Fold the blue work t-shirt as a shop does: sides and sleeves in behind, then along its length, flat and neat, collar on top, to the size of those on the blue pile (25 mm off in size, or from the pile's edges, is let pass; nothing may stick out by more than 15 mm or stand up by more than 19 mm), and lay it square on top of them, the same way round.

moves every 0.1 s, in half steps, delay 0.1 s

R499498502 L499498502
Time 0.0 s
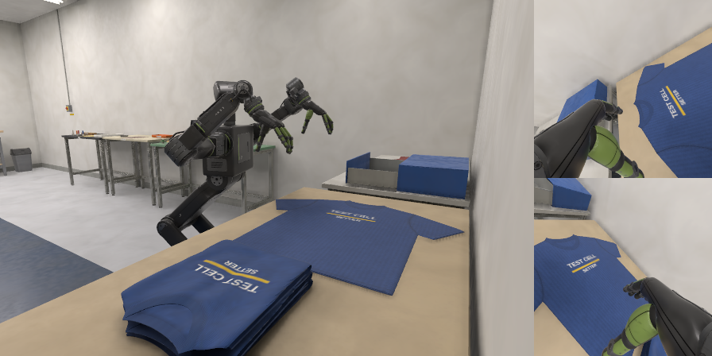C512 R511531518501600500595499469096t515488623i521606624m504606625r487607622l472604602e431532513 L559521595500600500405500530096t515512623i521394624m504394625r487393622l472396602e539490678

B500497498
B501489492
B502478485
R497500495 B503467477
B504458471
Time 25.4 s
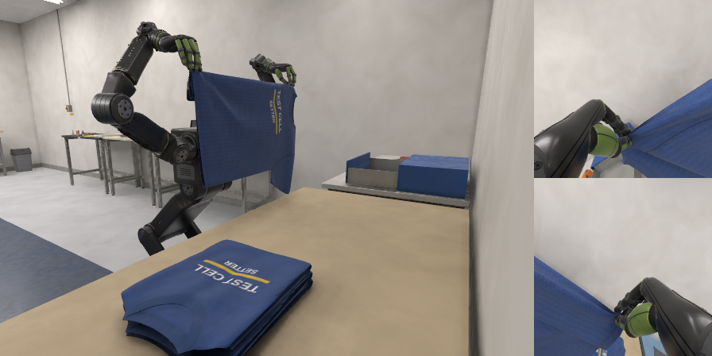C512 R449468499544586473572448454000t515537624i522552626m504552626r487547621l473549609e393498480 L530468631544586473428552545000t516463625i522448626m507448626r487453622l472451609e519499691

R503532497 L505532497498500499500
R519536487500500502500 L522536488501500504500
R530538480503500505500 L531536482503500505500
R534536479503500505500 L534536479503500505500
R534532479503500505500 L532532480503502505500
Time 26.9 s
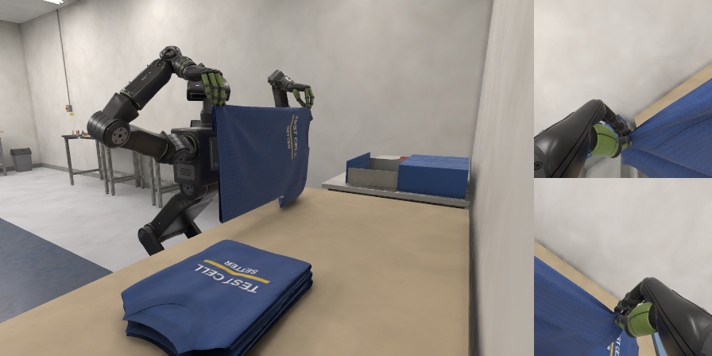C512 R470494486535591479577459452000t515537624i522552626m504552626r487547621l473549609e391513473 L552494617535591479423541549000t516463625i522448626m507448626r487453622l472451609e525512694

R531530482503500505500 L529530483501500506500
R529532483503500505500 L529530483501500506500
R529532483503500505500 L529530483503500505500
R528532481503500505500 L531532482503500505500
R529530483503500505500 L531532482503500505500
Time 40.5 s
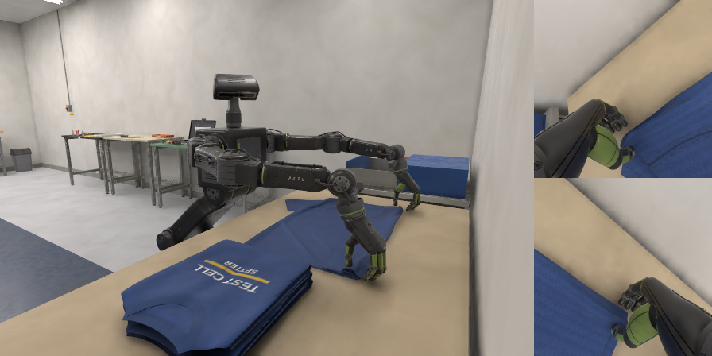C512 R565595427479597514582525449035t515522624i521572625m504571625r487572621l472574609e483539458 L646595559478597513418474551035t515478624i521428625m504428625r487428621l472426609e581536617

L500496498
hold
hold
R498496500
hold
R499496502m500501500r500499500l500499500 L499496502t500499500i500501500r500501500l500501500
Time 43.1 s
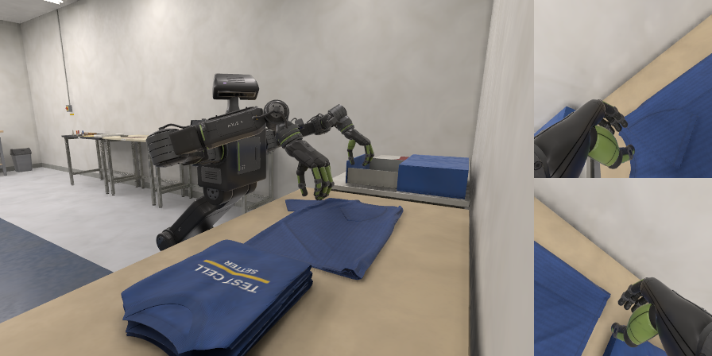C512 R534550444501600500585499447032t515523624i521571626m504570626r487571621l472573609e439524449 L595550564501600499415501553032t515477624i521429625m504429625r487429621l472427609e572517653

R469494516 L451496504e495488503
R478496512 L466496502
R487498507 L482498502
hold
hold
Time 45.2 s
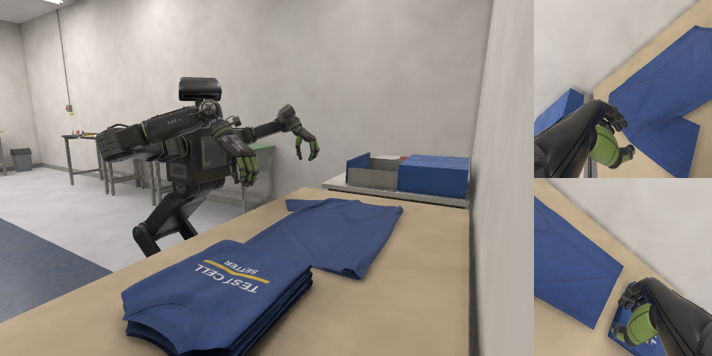C512 R487549472501600500585499447032t515523624i521571626m504570626r487571621l472573609e394524474 L546549590501600499415501553032t515477624i521429625m504429625r487429621l472427609e530515679

hold
hold
hold
hold
hold
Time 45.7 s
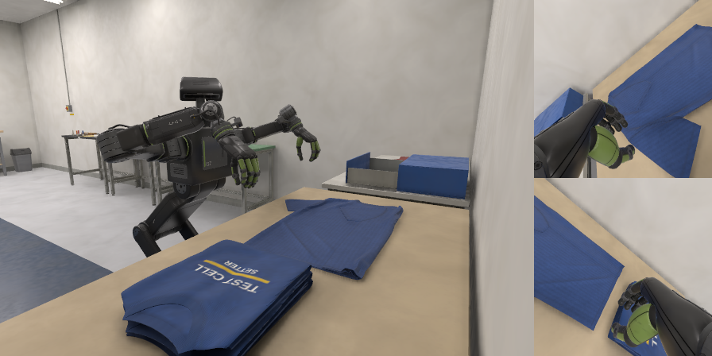C512 R489550471500600500585500447032t515523624i521571626m504570626r487571621l472573609e395524474 L548549589500600500415500553032t515477624i521429625m504429625r487429621l472427609e531515679

hold
hold
R500506500 L492506502
R502514501 L484514504
R504524501 L477524506
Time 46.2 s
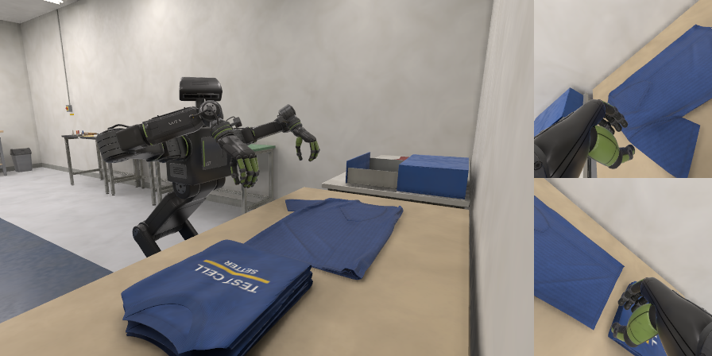C512 R489550471500600500585500447032t515523624i521571626m504570626r487571621l472573609e395525474 L547550589500600500415500553032t515477624i521429625m504429625r487429621l472427609e531515679

R506534499 L472534505
R508546498 L468544504
R508552498 L466552504
R508554498 L467554506
R508554498 L470554505
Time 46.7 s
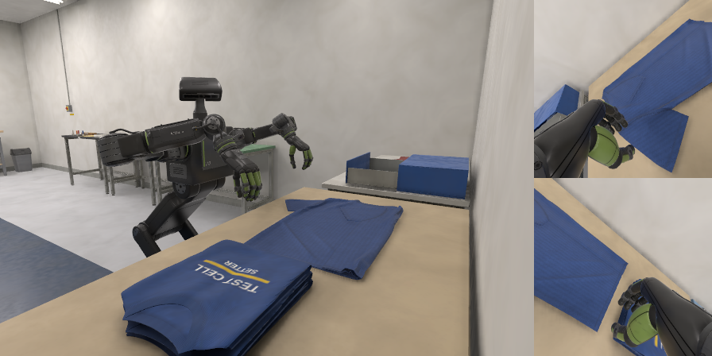C512 R491563470500600500585500447032t515523624i521571626m504571626r487571621l472573609e395529474 L539563590500600500415500553032t515477624i521429625m504429625r487429621l472427609e532520680

R506556499 L474556504
R506556499 L478556503
R504556499 L482558502e507518494
R502556500 L486558503e505516497
R502556500e502510500 L488556503
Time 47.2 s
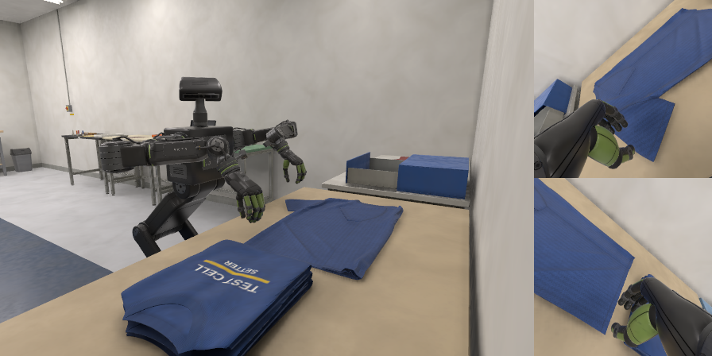C512 R493577470500600500585500447032t515523624i521571626m504571626r487571621l472573609e395533473 L533577591500600500415500553032t515477624i521429625m504429625r487429621l472427609e533524679

R502554500 L490556502
R500546502 L494552501
R499542502 L497544503
R499532502 L499532502
R499522502 L499522502
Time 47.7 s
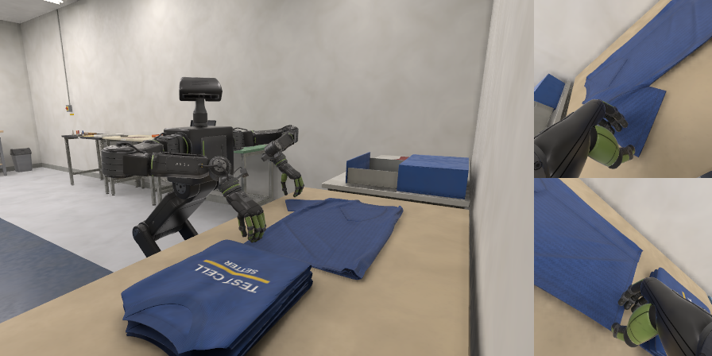C512 R494593469500600500585500447032t515523624i521571626m504570626r487571621l472573609e396537473 L532593591500600500415500553032t515477624i521429625m504429625r487429621l472427609e535532677

R498510500 L499512502
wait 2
R500496502
hold
R500500500 L500502502
R500504498 L503506503
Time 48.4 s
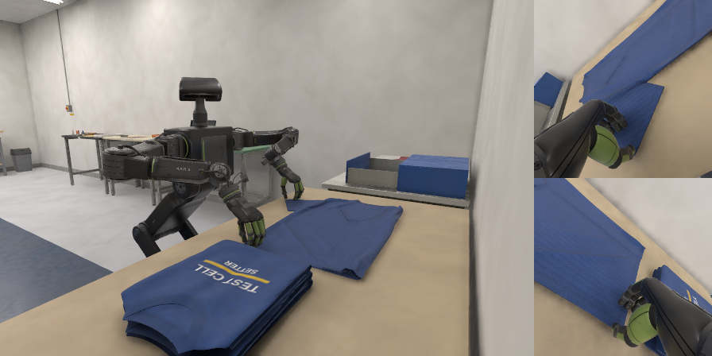C512 R494595469500600500585500447032t515523624i521571626m504570626r487571621l472573609e397538473 L532596591501600500415500553032t515477624i521429625m504429625r487429621l472427609e535533676

R501508498 L503508503
R502508500 L503506503
R502506500 L503506503
R500506500 L503506503
L501504504
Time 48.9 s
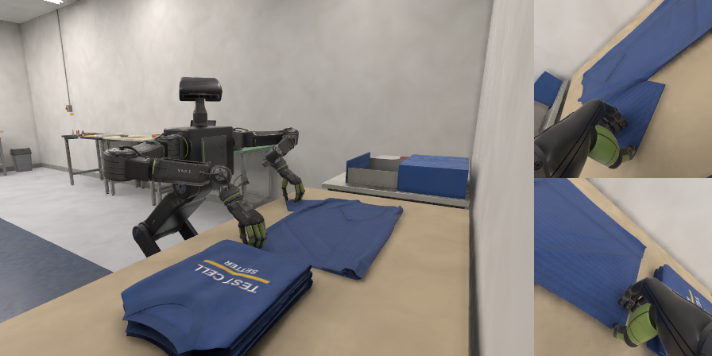C512 R495597468500600500585499447032t515523624i521570626m504570625r487571621l472573609e397538473 L533598592501600500415500553032t515477624i521429625m504429625r487429621l472427609e535534677

R498504500 L499502502500500502500
hold
hold
R500504500t500505500i500495500m500496500r500496500l500495500 L502502500t500495500i500505500m500504500r500504500l500505500
R503504497 L504504499
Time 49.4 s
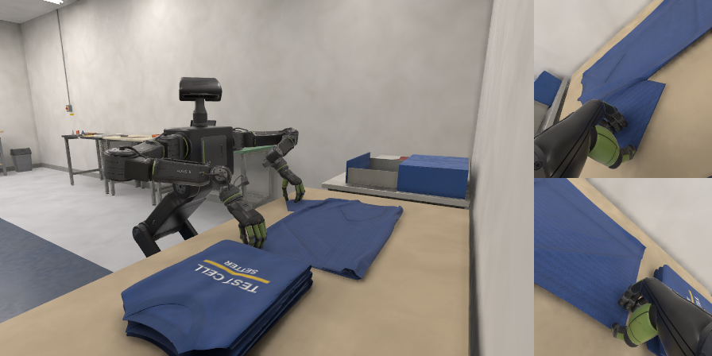C512 R495597468501600499585499447031t515524624i521569625m504569625r487571621l472573609e398538473 L533598592500600500415500553032t515477624i521430625m504430625r487429621l472427609e534534677

R505504497i500495500m500496500r500496500l500495500 L506504499i500505500m500504500r500504500l500505500
R503504497t500504500i500495500m500496500r500496500l501495500 L506504499t500496500i500505500m500504500r500504500l500505500
R503504497i500495500m500496500r500496500l501495500 L503504497t500496500i500505500m500504500r500504500l500505500
R503504497t500504500i500495500m500496501r500496500l500495500 L503504497t500496500i500505500m500504501r500504500l500505500
R503504497t500504500i500495500m500496501r500496500l500496500 L506504499t500495500i500505500m500504501r500504500l500505500
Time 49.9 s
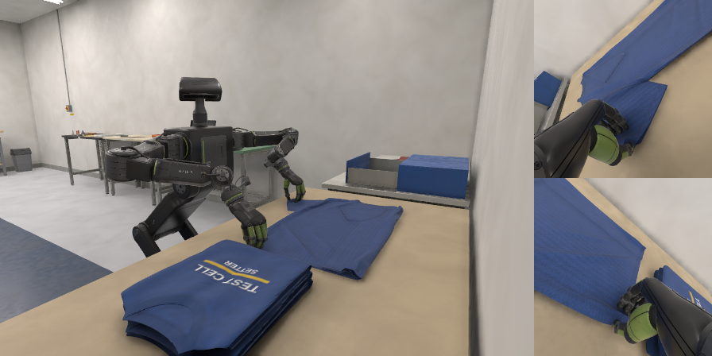C512 R497597467501600499585499447016t515530624i521561625m504561625r487564621l473564609e399539473 L534598591500600500415500553018t515470624i521438625m504437625r487436621l472436609e535534677

R503504497t500504500i500495500m500496500r500496500l500496500 L506504499t500495500i500505500m500504500r500504500l500505500
R503504497t500504500i500495500m500496500r500495500l500495500 L506504499t500495500i500505500m500505500r500504500l501505500
R503504497t500504500i500495500m500496500r500495500l500495500 L505504497t500495500i500505500m500505500r500505500l501505500
R502504500t500504500i500495500m500496501r500495500l500495500 Lt500495500i500505500m500505500r500505500l500505500
R502504500t500505500i500495500m500496501r500495500l500495500 L502504500t500494500i500505500m500505500r500505500l500505500
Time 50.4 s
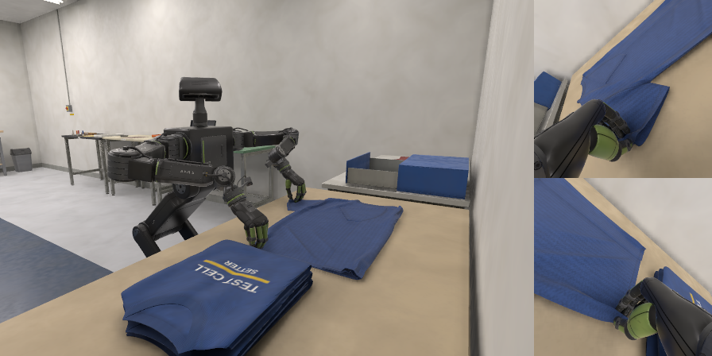C512 R498597466501600499585499447004t515535625i521553625m504554625r487557621l472557609e401539473 L536598590500600500415500553004t515465625i521446626m504445625r487443621l473444609e535534676

Rt500506500i500495499m500495500r500495500l500495500 L502504500t500494499i500506499m500505500r500505500l500505500
Rt500503499i500495499m500495500r500495500l500495500 Lt500493500i500506499m500505500r500505500l500505500
Rt500510497m500498499r500494500 Lt500497499m500505500r500505500
Rt502523492i499489496m500495497 Lt500489497i500506498m500502499r500505500
Rt503535485i498484492m500493495 Lt502476491i499513495m500506497
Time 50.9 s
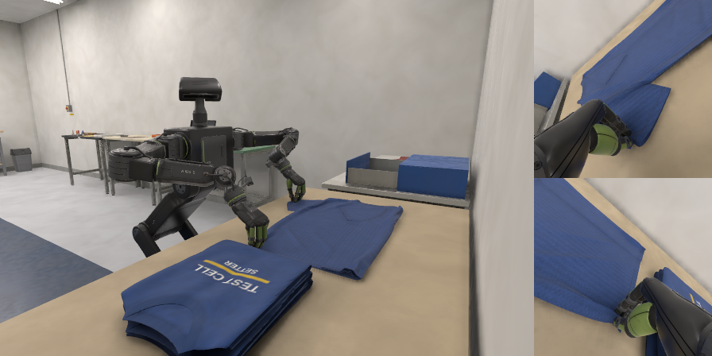C512 R498597466501600499585499447001t515534626i521549625m504550626r487550622l472550609e401539473 L537598590500600500415500553000t515463626i521449626m504449626r487450622l472450609e535534676

Rt504538482i497482491m500491495 Lt504464484i498518492m501508495
Lt504462482i496520491m501509495
hold
Ri497481491m502494497 Lt505464482m500510495
hold
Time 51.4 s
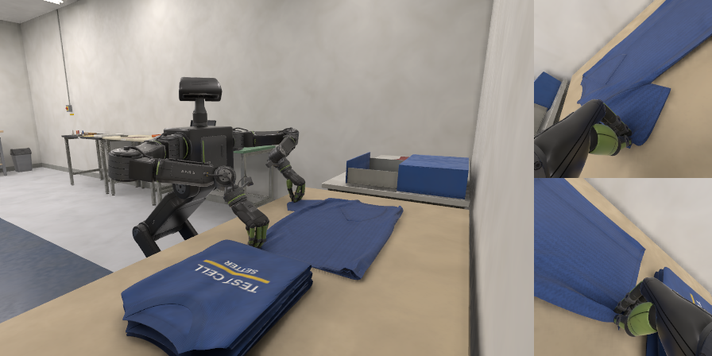C512 R498597466501600500585499447000t516538625i522550626m503547624r487547622l472549609e401539473 L537598590500600500415500553000t514461625i522450626m504450626r487453622l472451609e535534676

L499502502
R498500500 L500498502
R500498498500502502500 L500490500
R500492498 L502480500
R502486500502500501500t504534483 L504470499
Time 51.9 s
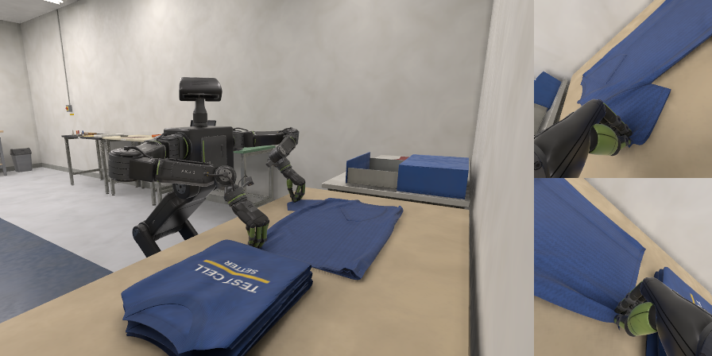C512 R499597466500600500585500447000t515538625i521551626m504548624r487547622l472549609e401538473 L537597590500600500415499553000t514460625i523451625m503450626r487453622l472451609e535533676

R502482500503498503500 L505464497
R504482499501500504500 L507460496
R506482499501500504500 L507460496
R505484497503500503500 L511460495
R507486494503500505500 L513462493
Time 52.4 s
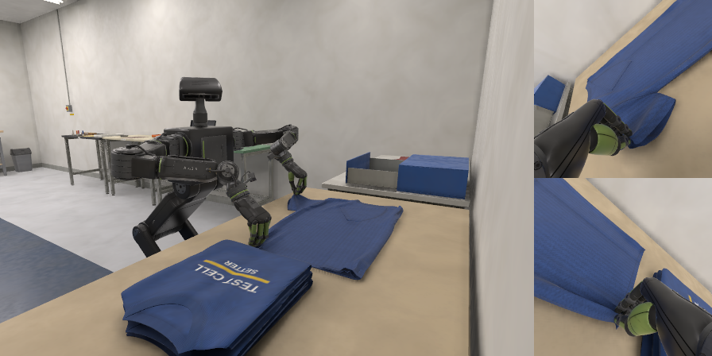C512 R500593465496600502585504447000t515538625i521551626m504548624r487547622l472549609e404537473 L539587588500600500415500553000t514460625i523451625m503450626r487453622l472451609e534528677

R507488496503500505500 L515462492
R509488496503500505500 L516462490
R509490494503500505500e521488501 L518462489e500476494
R507490496503500505500 L520466489
R509490496504500507500 L522468488
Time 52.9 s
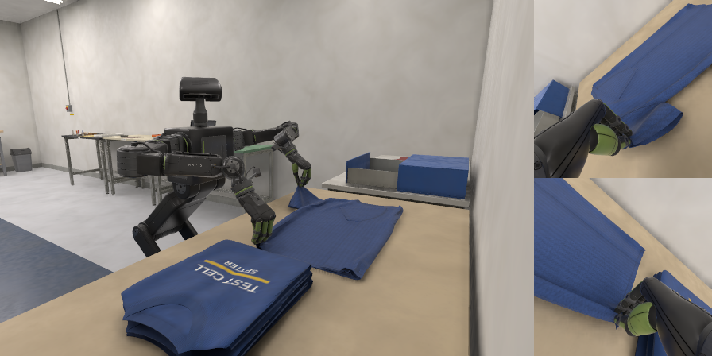C512 R502591464492599506584510447000t515538625i521551626m504548624r487547622l472549609e408535473 L543578586499600500415499553000t514460625i523451625m503450626r487453622l472451609e534524675

R511492493504500507500 L522470488500500498500
R511494493504500507500 L523472486
R511494493504500507500 L525474485
R511494495504500507500 L525476485
R511494495504500507500 L525480485
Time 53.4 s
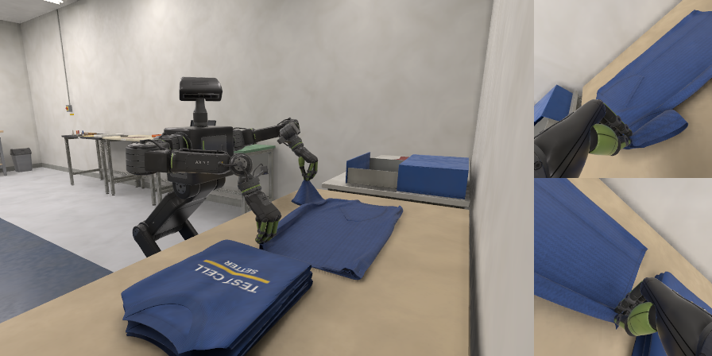C512 R505589462484598510583519448000t515538625i521551626m504548624r487547622l472549609e416534474 L550570581500600500415500553000t514460625i523451625m503450626r487453622l472451609e535521671

R509496496503500505500 L521484486
R507496496501500504500 L516488490
R503498497501500504500 L509492496
L504494499
R500498500
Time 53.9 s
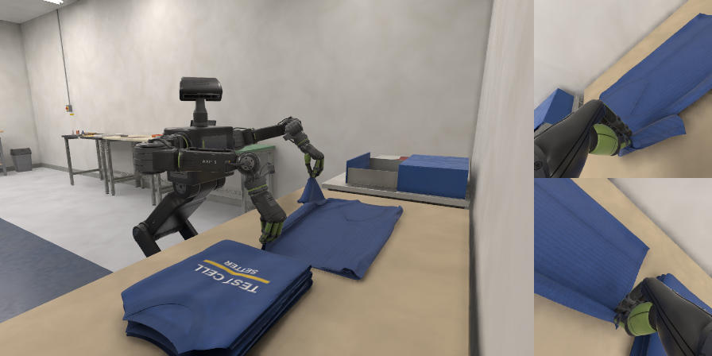C512 R507589460479597513582524449000t515538625i521551626m504548624r487547622l472549609e420534475 L555567578500600500415500553000t514460625i523451625m503450626r487453622l472451609e536520669

hold
hold
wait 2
L499500502
hold
hold
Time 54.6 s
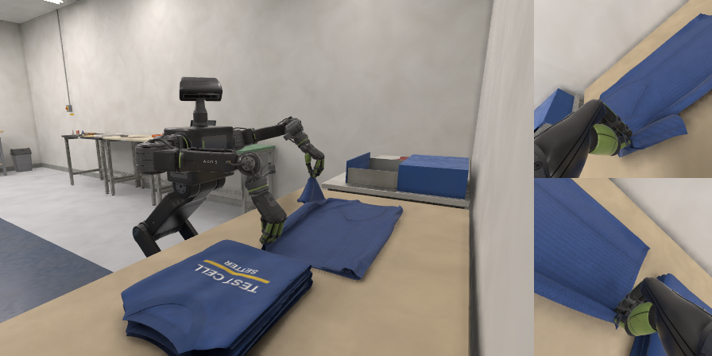C512 R507589460479597513582524449000t515538625i521551626m504548624r487547622l472549609e420534475 L555567578500600500415500553000t514460625i523451625m503450626r487453622l472451609e536520669

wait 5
R497496503 B501500500
R493496504 B502500500
R493498504 B504500500
R491498506 B505500500
R490498509 B506500500
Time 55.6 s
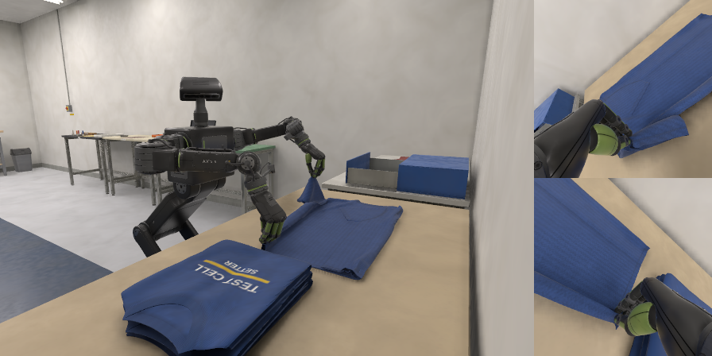C512 R507589460479597513582524449000t515538625i521551626m504548624r487547622l472549609e420534474 L556567578500600500415500553000t514460625i523451625m503450626r487453622l472451609e537520669

R486498510 B507500500
R482498511 B509500500
R482498511 B510500500
R481498513 B511500500
R479498514 B512500500
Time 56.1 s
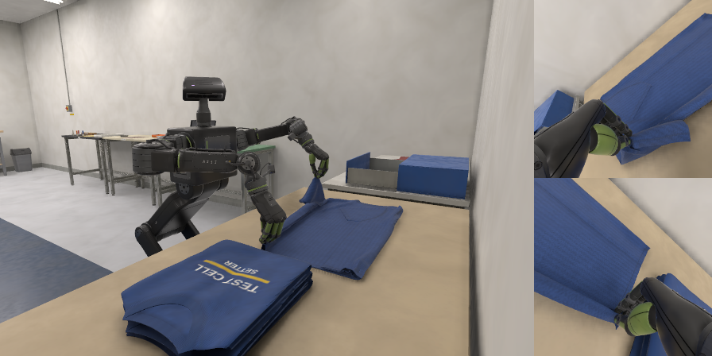C512 R507589460479597513582524449000t515538625i521551626m504548624r487547622l472549609e419534470 L561567575500600500415500553000t514460625i523451625m503450626r487453622l472451609e541520666

R477496516 B513500500
R475496516 B514500500
R473496517 B515500500
R473498515 B515500500
R471498517 B515500500
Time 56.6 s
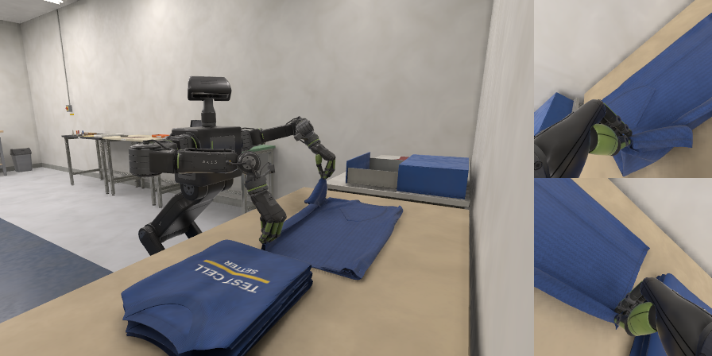C512 R507589460479597512582524449000t515538625i521551626m504548624r487547622l472549609e419534466 L567567571500600500415500553000t514460625i523451625m503450626r487453622l472451609e547520662

R470498520 B516500500
R470498520e473492500 B516500500
R472498519 B517500500
R472496519 B517500500
R472498519 B517500500
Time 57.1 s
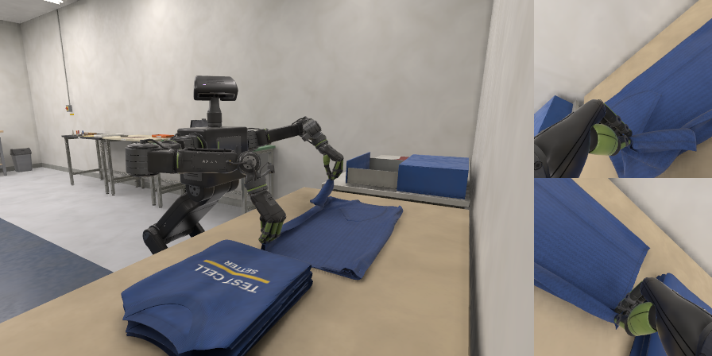C512 R507589461480597512582524448000t515538625i521551626m504548624r487547622l472549609e419533461 L575567566500600500415500553000t514460625i523451625m503450626r487453622l472451609e556520657

R471498517 B516500500
R469496518 B516500500
R472496519 B515500500
R474498519 B515500500
R475498516 B515500500
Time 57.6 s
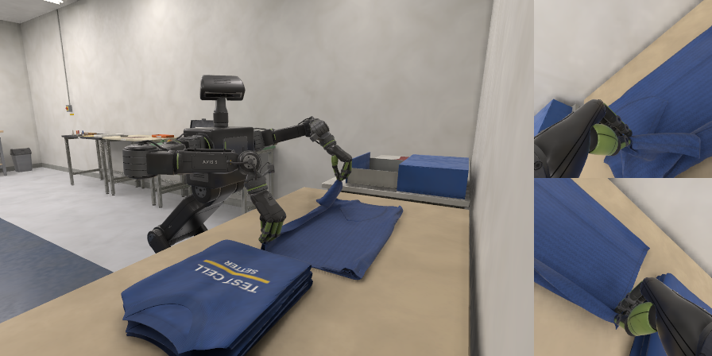C512 R507589461480597512582524448000t515538625i521551626m504548624r487547622l472549609e420534457 L582567561500600500415500553000t514460625i523451625m503450626r487453622l472451609e563520652

R475498515 B514500500
R477498514 B513500500
R479498514 B512500500
R481496515 B511500500
R483496513 B510500500
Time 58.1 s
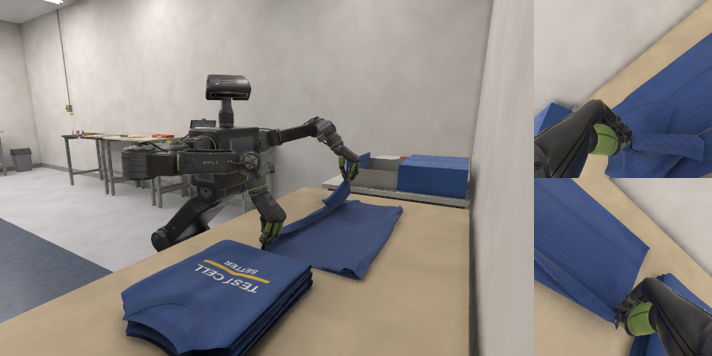C512 R507589460479597512582524448000t515538625i521551626m504548624r487547622l472549609e420534455 L588567558500600500415500553000t514460625i523451625m503450626r487453622l472451609e568520649

R484498510 B509500500
R486498510 B508500500
R488498509 B506500500
R490498509 B505500500
R491498506 B504500500
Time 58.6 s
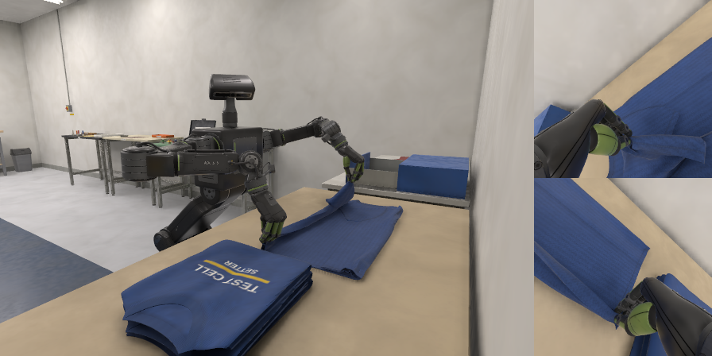C512 R507589460479597512582524449000t515538625i521551626m504548624r487547622l472549609e420534453 L592567556500600500415500553000t514460625i523451625m503450626r487453622l472451609e572520646

hold
hold
R499496502
hold
hold
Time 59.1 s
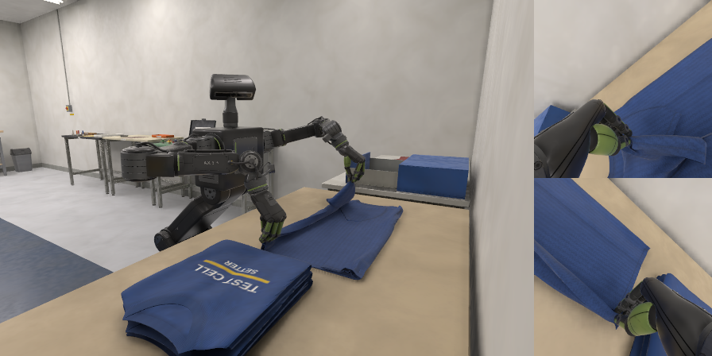C512 R507589460479597512582524448000t515538625i521551626m504548624r487547622l472549609e420534453 L592567555500600500415500553000t514460625i523451625m503450626r487453622l472451609e573520646

hold
hold
hold
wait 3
R500498500500500502500 L504500499500500502500
R502498500503500503500 L507504496503500503500
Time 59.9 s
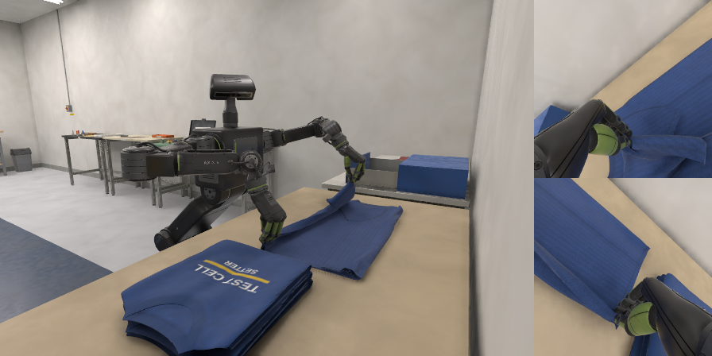C512 R507589460479597513582524449000t515538625i521551626m504548624r487547622l472549609e420534453 L592567555500600500415500553000t514460625i523451625m503450626r487453622l472451609e573520646

R504498499503500505500 L513508493504500507500
R506498499504500507500 L516512492504500509500
R509500496504500509500 L520516489507500511500
R509502494507500511500 L524520488509500510500
R509502496507500511500 L523520486507500513500
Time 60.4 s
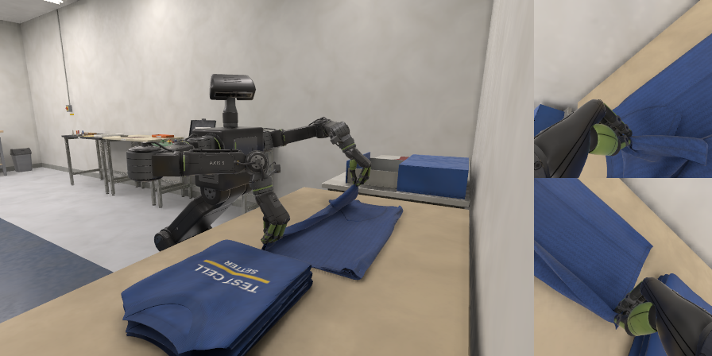C512 R509589459471594518580534450000t515538625i521551626m504548624r487547622l472549609e426534451 L597571552491599506416489553000t514460625i523450625m503450626r487453622l472451609e575521639

R507500496507500511500 L522520488507500513500
R507502496507500511500 L520522489507500513500
R507502496507500511500 L520524489507500513500
R507502496507500511500 L520524491507500513500
R510502498504500509500 L518524491509500512500
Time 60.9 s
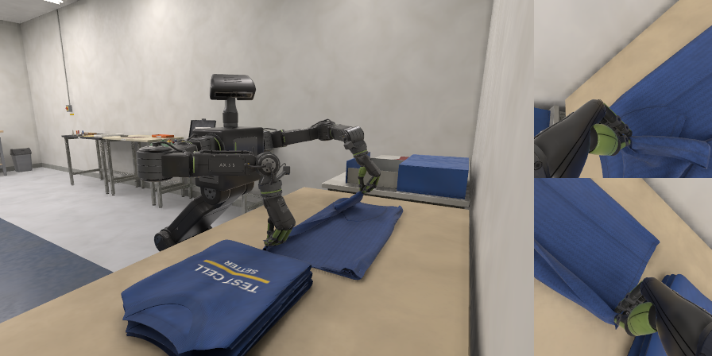C512 R511590458462589524576545453000t515538625i521551626m504548624r487547622l472549609e434534450 L603578549478597513418474551000t514460625i523450625m503450626r487453622l472451609e577523630

R508504498504500509500 L518526489509500512500
R507506496506500509500 L516528490507500513500
R507506496506500509500 L516528492507500513500
R507504496504500509500 L515528494507500513500
R506504499504498509500 L513524495507500511500
